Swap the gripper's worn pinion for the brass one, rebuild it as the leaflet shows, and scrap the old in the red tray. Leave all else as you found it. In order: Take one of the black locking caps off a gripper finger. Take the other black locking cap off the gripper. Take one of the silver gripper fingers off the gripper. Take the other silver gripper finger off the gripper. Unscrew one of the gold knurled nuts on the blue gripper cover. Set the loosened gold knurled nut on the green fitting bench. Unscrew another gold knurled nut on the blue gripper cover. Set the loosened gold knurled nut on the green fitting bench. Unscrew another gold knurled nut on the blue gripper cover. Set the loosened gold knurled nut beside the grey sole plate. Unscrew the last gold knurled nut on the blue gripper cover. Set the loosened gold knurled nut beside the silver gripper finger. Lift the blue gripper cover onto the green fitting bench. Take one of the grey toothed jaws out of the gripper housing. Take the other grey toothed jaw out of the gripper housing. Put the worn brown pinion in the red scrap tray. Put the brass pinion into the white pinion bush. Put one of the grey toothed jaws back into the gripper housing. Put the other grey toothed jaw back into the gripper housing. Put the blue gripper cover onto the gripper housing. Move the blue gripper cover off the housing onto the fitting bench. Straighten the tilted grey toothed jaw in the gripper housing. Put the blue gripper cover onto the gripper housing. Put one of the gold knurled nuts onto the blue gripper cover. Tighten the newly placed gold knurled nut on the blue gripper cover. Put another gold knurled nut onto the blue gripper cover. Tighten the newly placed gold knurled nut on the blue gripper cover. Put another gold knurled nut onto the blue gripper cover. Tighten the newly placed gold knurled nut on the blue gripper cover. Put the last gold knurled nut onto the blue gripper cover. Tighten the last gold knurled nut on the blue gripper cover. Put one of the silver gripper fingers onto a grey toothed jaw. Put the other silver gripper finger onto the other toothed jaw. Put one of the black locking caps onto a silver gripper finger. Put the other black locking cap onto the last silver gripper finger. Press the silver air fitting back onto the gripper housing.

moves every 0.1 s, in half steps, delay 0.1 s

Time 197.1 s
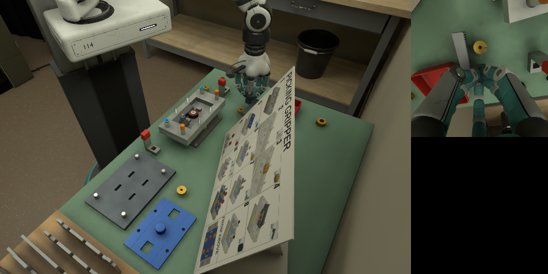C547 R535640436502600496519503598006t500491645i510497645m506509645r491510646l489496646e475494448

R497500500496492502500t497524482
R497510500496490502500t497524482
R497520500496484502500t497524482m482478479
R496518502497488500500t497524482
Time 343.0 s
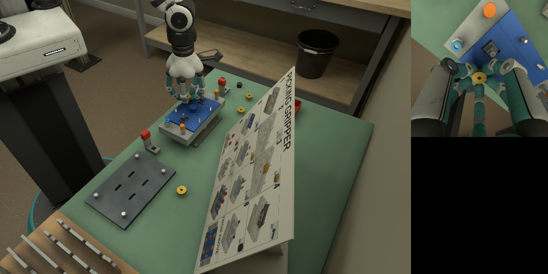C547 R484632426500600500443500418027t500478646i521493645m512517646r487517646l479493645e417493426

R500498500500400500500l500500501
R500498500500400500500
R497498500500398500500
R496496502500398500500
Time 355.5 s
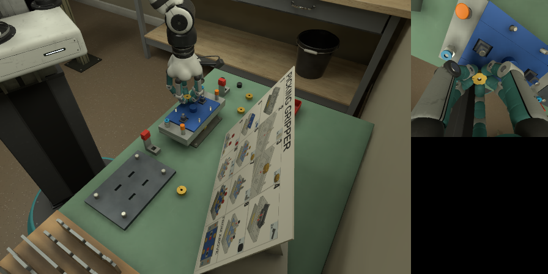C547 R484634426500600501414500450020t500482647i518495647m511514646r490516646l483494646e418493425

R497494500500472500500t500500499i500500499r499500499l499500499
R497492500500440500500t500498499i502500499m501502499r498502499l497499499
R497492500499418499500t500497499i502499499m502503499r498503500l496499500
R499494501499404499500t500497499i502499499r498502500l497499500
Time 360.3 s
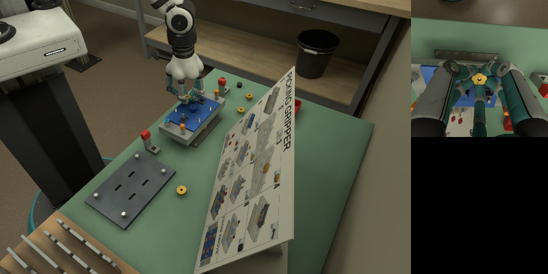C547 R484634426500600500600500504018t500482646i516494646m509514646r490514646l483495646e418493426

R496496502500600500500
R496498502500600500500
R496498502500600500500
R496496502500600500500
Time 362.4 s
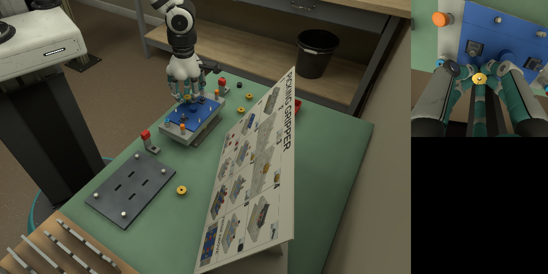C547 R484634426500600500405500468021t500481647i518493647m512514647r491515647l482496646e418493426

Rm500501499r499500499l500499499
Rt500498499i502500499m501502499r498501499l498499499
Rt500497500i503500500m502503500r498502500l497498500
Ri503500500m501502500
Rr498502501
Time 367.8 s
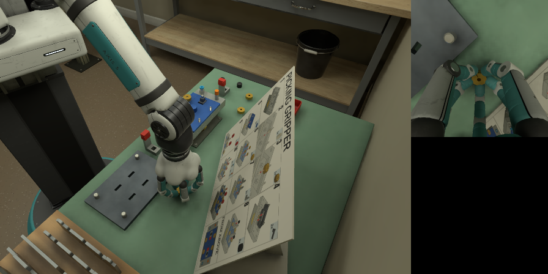C547 R483650352500600500579500439018t500482646i516495646m510513646r490514646l483494646e422513387

hold
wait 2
R497484500
R497468503500494500500
R502448521499468499500
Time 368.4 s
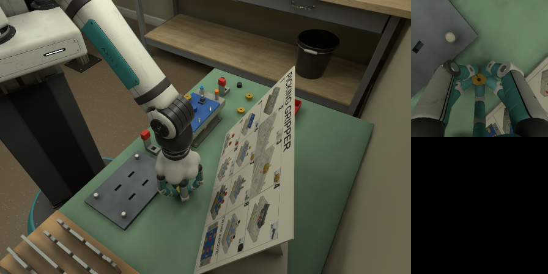C547 R483649352500600500579501439018t500482646i516495646m510513646r490514646l483494645e422512387

R507436542500438500500
R512428555500418500500
R512426563500406500500
R512430566500400500500
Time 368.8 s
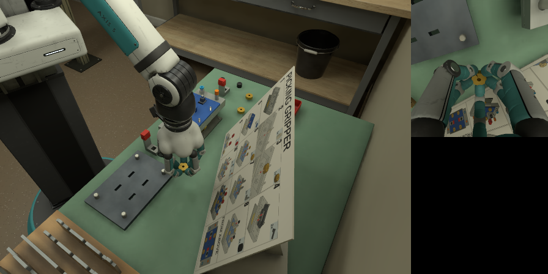C547 R485636360500600500597500476018t500482646i516495646m510513646r490514646l483494645e419503394

R512440566500398500500i480504487r511481487l519508488
R515460566500398500500
R512482566501400501500
R512496566501400501500
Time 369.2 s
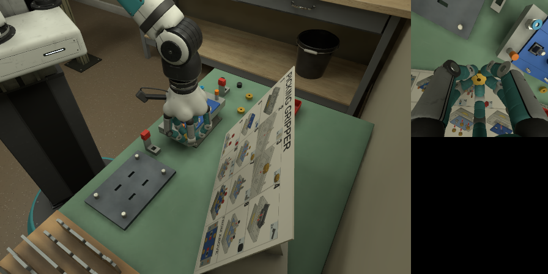C547 R489624377500600499580500560018t500482646i516495646m510513646r490514646l483494646e415495403

R513504565500400500500
R512508566500400500500
R512510566500402500500
R510508556501412499500
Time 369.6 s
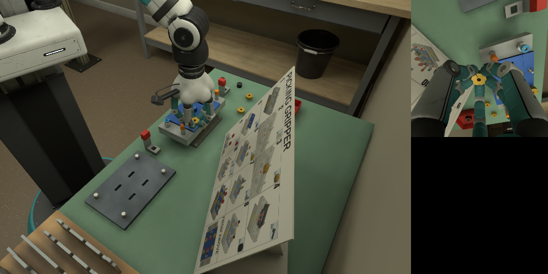C547 R492625392500600499516501599018t500482646i516495646m510513646r490514646l483494646e417495409

R509508546501428499500
R504504534500448500500
R502502521500468500500
R499500510500486500500
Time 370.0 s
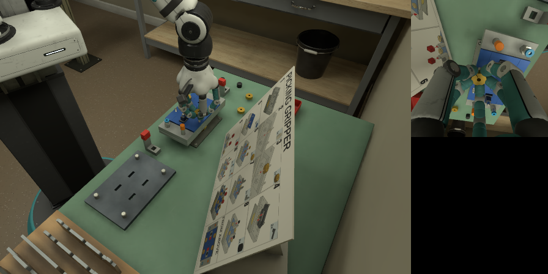C547 R494627401500600499467501594018t500482646i516495646m510513646r490514646l483494646e419496414

hold
hold
R497496500501500499500
hold
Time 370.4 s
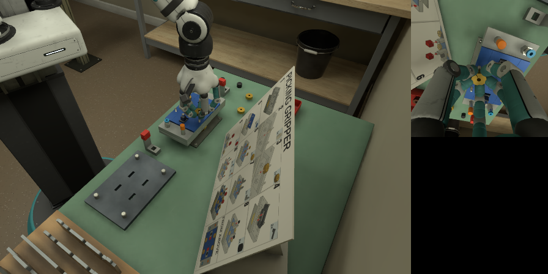C547 R494627402500600499464500593018t500482646i516495646m510513646r490514646l483494646e419496415

R497498500
R497500500
R497510500
R494518500i481505488r510481488
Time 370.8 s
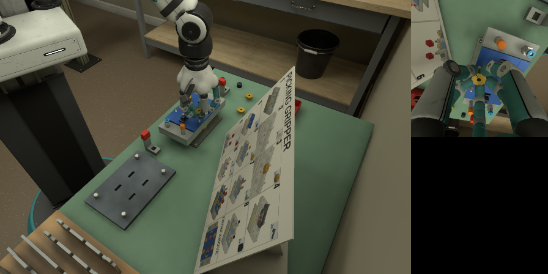C547 R494627402500600500464500593018t500482646i516495646m510513646r490514646l483494646e419496414

R494518500
R497512500
R497510500
R497508500
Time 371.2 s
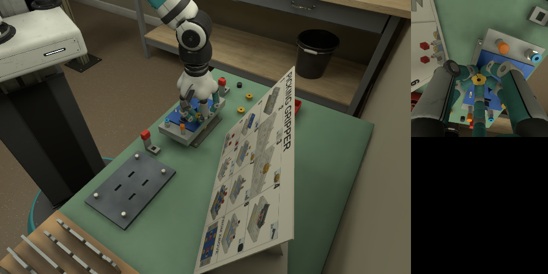C547 R494632402500600500464500593018t500483646i516495646m509513646r490514646l483494646e421498414

R497506500
R499506501
hold
hold
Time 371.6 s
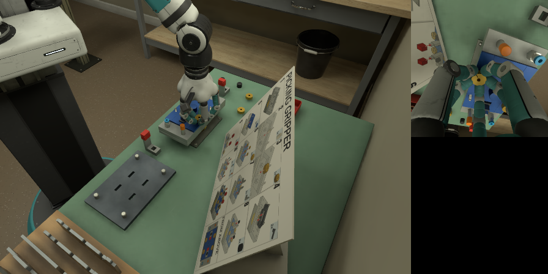C547 R494633402500600500464500593018t500483646i516495646m509513646r490514646l483494646e422499414

R497500500500530500500
R497500500500562500500
R497500500500582500500
R497500500500596500500
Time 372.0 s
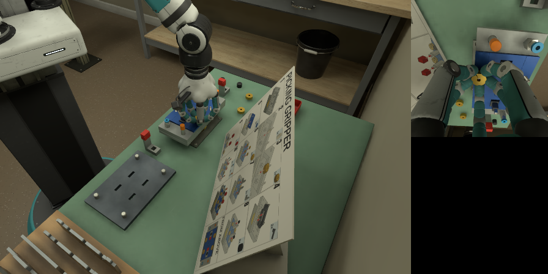C547 R494633402500600500494500600018t500483646i516495645m510513646r490514646l483494646e422499414

R497500500500602500500
R497500500500602500500
R497500500500602500500
R497500500500602500500
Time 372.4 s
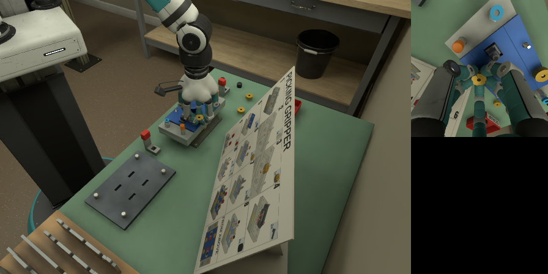C547 R494633402500600500565500576018t500483646i516495645m510513646r490514646l483494646e422499414

R496500499500602500500
R496498499500602500500
R496498499500602500500
R496500499500602500500
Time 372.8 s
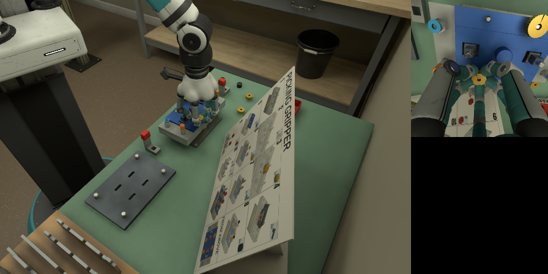C547 R494633402500600500598500519018t500483646i516495646m510513646r490514646l483494646e422499414

R496498499500602500500
R496498499500604500500
R496498499500604500500
R496498499500602500500
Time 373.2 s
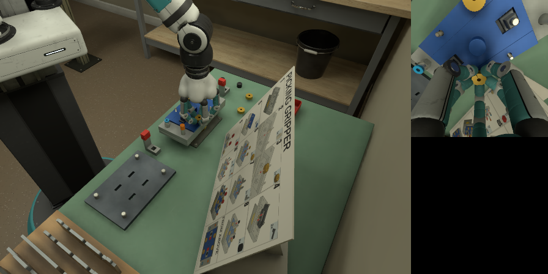C547 R494633402500600499583500444018t500483646i516495646m510513646r490514646l483494646e422499414

R496498499501602499500
R496498499501602499500
R496498499500602500500
R496498502500602500500
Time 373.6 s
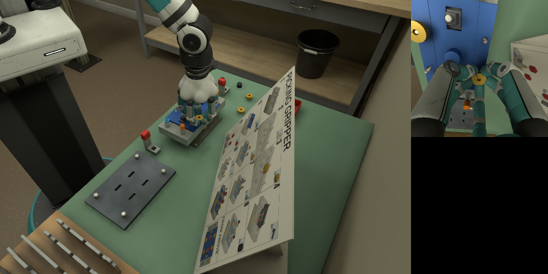C547 R494633401500600500510500400018t500482646i516495646m510513646r490514646l483494646e422499414

R496498502500602500500
R496498502500602500500
R497498500500602500500
R497498500500602500500
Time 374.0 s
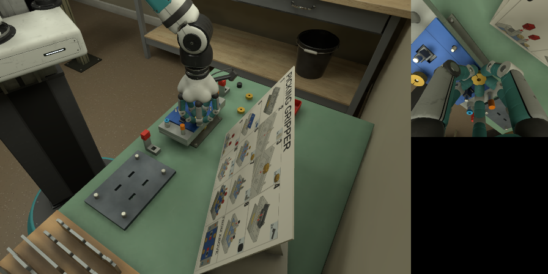C547 R494633401500600500437500423018t500482646i516495646m510513646r490514646l483494646e422499414

R497498500500598500500t500512493i485504491m490486490r508485490l515506491
R499498501500588500500t500504498i495501497m497495497r503495497l505502497
R499498501500572500500t500499500i501500500m500501500r500501500l499500500
R499496501500540500500
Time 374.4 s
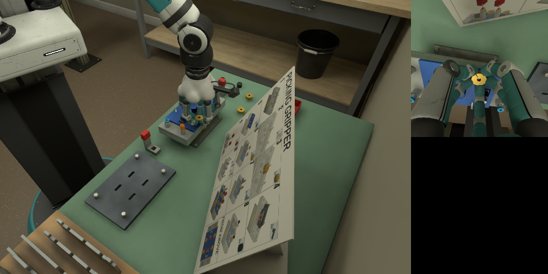C547 R494633401499600500402499483019t500482646i517494646m511514647r490515646l482494646e422499414

R497496500500508500500t500499500m500500499r499500500
R497494500500472497500t500499500i500500499m500500499l499499500
R497492500500440497500t500497499i502499499m501502499r498501499l497499499
R497492500500418500500i503499499r498502499
